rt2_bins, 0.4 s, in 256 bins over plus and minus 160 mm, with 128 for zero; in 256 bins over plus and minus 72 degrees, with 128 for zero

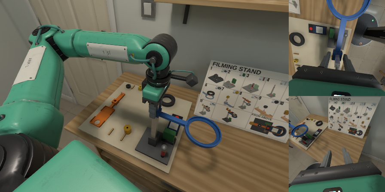R 441 -290 274, 55 56 -62, 71 -71 0, 36. L 408 195 244, 0 0 -100, -99 -14 0, 42. Base. Head 34 42. Camera 122 46 600, 61 42 -68, 56 -83 0

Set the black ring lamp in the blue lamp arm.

0 128 128 128 128 128 128 171 151 117 157 122 127 137 64 128 128 128 128 128
